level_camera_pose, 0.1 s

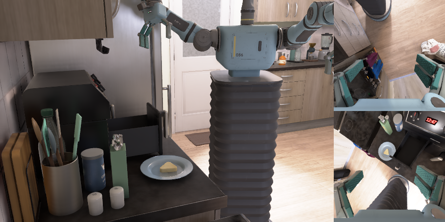R -44 55 1148, 2 91 -41, -75 29 60, 120. L 571 152 902, 0 100 0, 100 0 -5, 120. Camera 500, -1 28 96, 100 2 0
R489514537502591459425529560120 L643538476500600500600500495120

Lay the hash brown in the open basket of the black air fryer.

R489517537502591459425529560120 L643541475500600500600500495120
